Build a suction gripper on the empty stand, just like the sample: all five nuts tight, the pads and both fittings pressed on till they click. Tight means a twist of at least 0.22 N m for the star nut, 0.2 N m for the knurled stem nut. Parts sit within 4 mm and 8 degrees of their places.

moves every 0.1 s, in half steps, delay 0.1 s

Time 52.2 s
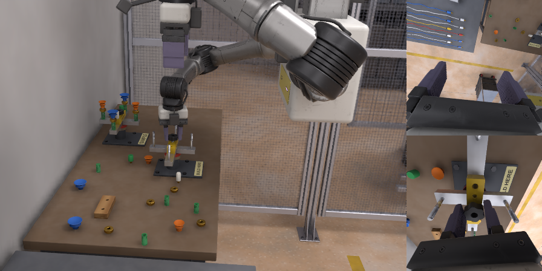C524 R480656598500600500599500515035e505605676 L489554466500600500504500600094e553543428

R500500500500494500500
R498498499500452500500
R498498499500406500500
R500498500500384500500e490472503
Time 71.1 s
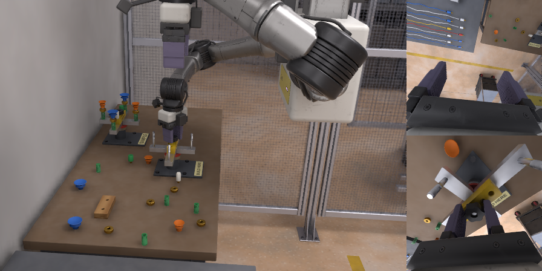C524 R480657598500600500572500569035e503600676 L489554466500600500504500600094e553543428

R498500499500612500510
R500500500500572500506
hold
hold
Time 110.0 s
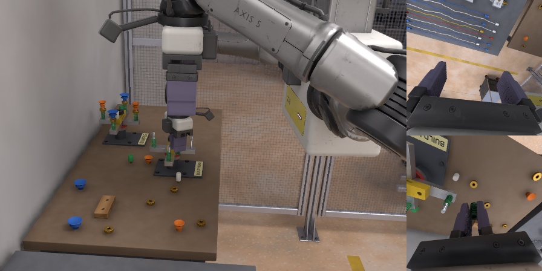C524 R487647563500600500549500413014e504577639 L494554405500600500497500600094e561543372

R530480610500490500500
R528488607500490500500
R527494598500490500500
R521506573503492499500
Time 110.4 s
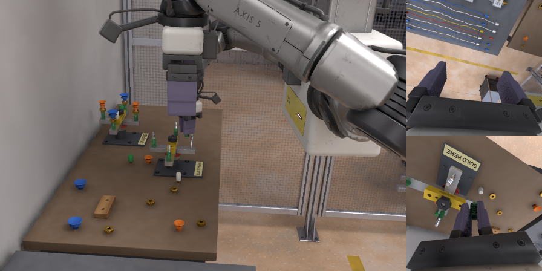C524 R493643586500600499556499417014e527575658 L494554405500600500497500600094e561543372

R512514544503492499500
R504512520
hold
hold
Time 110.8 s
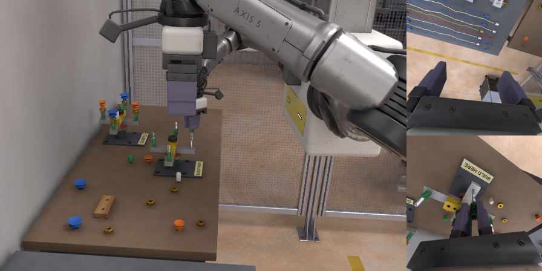C524 R496644597500600500560500420014e539575663 L494554405500600500497500600094e561543372

hold
R500508500
R499516502
R500524500
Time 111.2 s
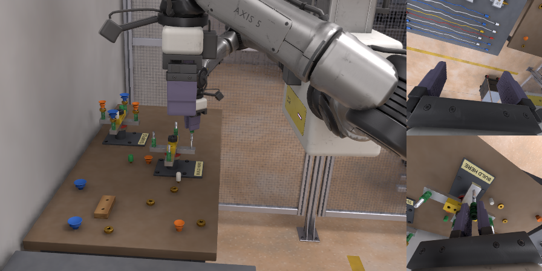C524 R496646597500600500560500420014e538575663 L494554405500600500497500600094e561543372

R500528500e492504497
R500534500e489502496
R498538499
R500540500
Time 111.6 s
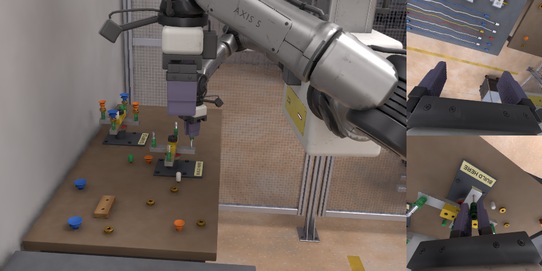C524 R496652597500600500560500420014e537577663 L494554405500600500497500600094e561543372

R500538500
R500532500
R500522500
hold
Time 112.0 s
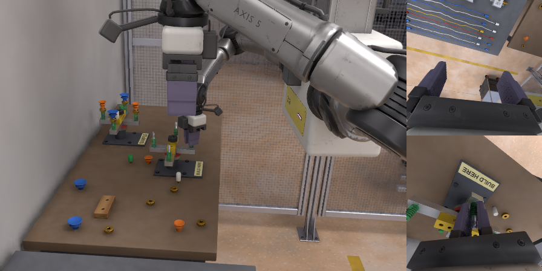C524 R496660597500600500560500420014e534579661 L494554405500600500497500600094e561543372

R500502500
hold
hold
R500502500500500500510
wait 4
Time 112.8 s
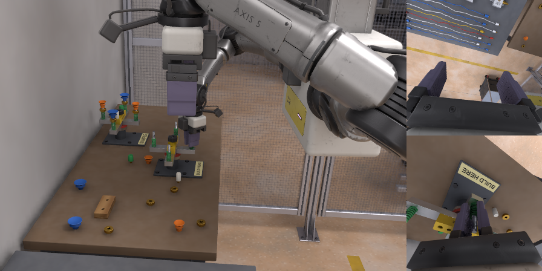C524 R496660597500600500560500420014e534580661 L494554405500600500497500600094e561543372

hold
R500486500
R500462500
R499438497499506502515
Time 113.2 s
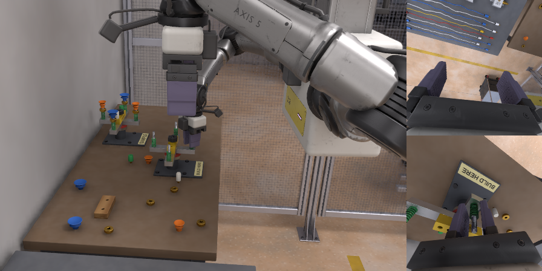C524 R496660597500600500560500420024e534579661 L494554405500600500497500600094e561543372

R498422493499518504500
R493432478496536505500
R485458457495556507500
R480486436497568509500e440496473
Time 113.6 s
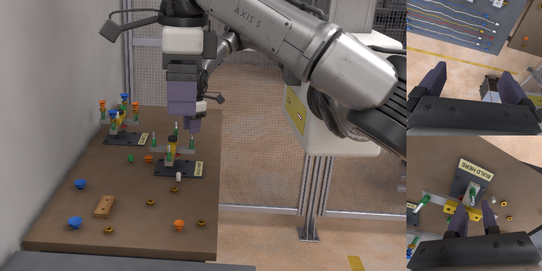C524 R496645595497600499548500412032e537576663 L494554405500600500497500600094e561543372

R478508424498572512500e419502459
R478528418498572512500
R477544414501570511500
R475558413501562511500
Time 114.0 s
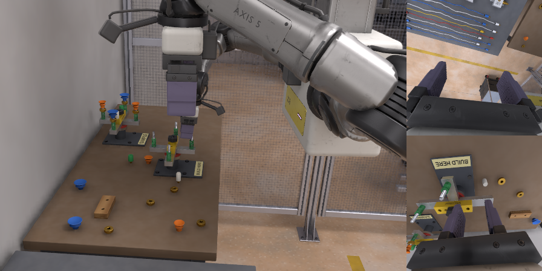C524 R491646580489599501498500400039e521577654 L494554405500600500496500600094e561543372

R475574419501550509500
R482584435500534506500
R488588449
R492580468
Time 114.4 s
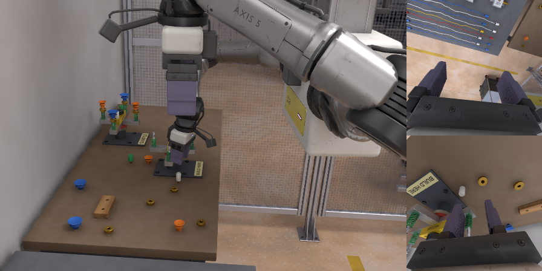C524 R486661563484599507462500407039e504590637 L494554405500600500497500600094e561543372

R495562483500500500500
R497538497
R499516502
hold
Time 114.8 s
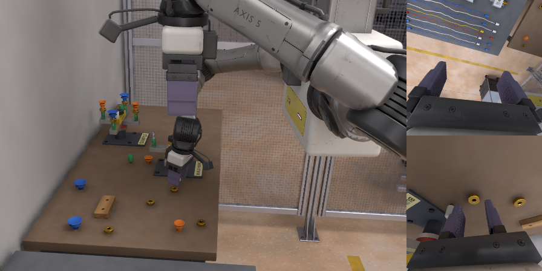C524 R485675558484599507460500408039e501598630 L494554405500600500497500600094e561543372

hold
R497514501
R495530502
R495536502e499512491
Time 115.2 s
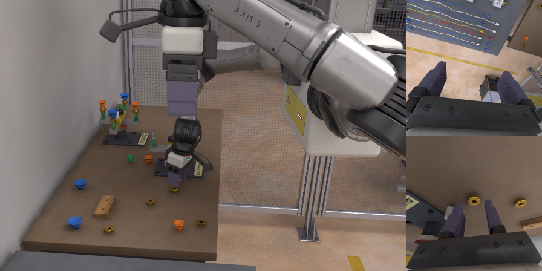C524 R485676559484598507461500408039e501599630 L494554405500600500497500600094e561543372

R495534502
R495526502
R497518501500500500461
hold
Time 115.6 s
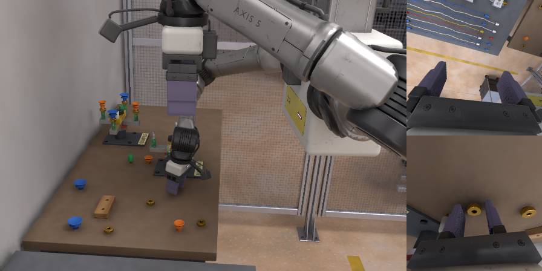C524 R484683559484599507461500408039e501602629 L494554405500600500497500600094e561542372

hold
hold
hold
hold
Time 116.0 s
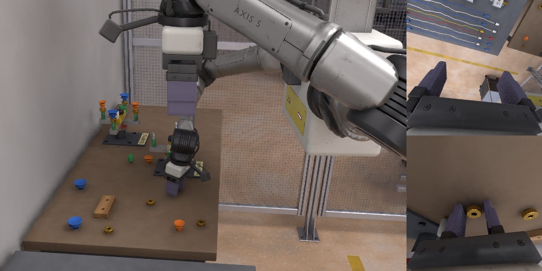C524 R484684559484598507461500408031e501602628 L494554405500600500497500600094e561542372

hold
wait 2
R500496500
R500488500
R502466501
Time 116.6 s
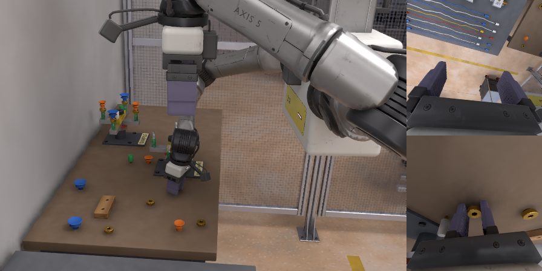C524 R484684559484598507461500408024e501602628 L494554405500600500497500600094e561542372

R502442501
R500414500
R499394502500498500500
R498386512500492500500
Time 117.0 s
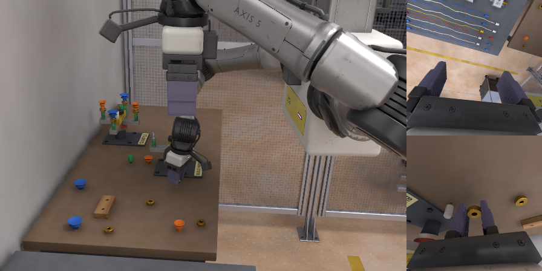C524 R484672559484598507461500408024e501596631 L494554405500600500497500600094e561542372

R500388525500486500500e516426539
R498402554501480498500
R495422581501476498500
R497442601500474500500
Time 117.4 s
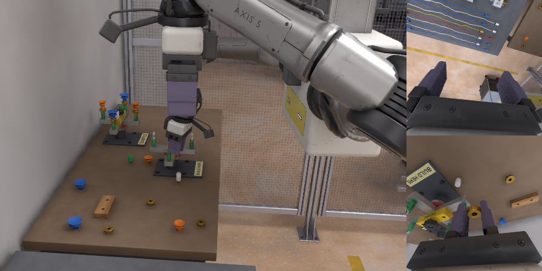C524 R484649565483598505470500405024e505581640 L494554405500600500497500600094e561543372

R498458609500472500500
R496476615502472501500
R494488616502472501500
R495498617500472500500
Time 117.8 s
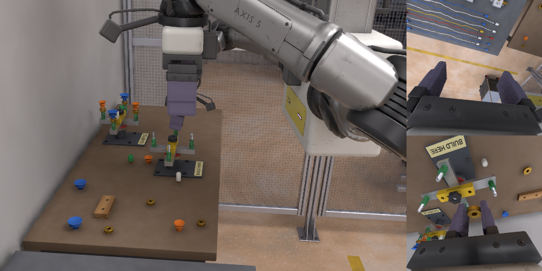C524 R483639588483598501490499401024e527575658 L494554405500600500497500600094e561543372

R495506617500470500500
R495520613502470501500
R497530601502470501500
R498534571500474500500
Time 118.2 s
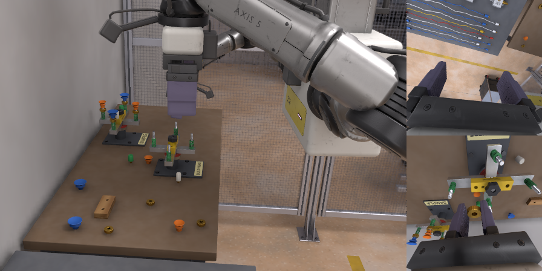C524 R482640613483598498512500401024e549575667 L495554405500600500497500600094e561543372

R499534540500482500500
R499522516502490501500
hold
hold
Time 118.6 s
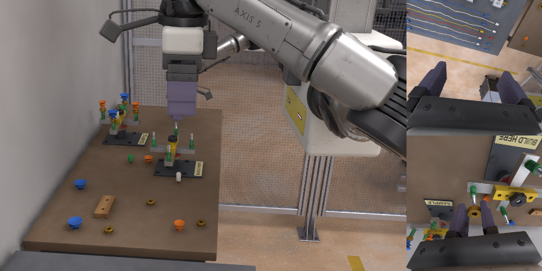C524 R481647623483598495526500403024e554576668 L494554405500600500497500600094e561543372

hold
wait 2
R498498499
hold
hold
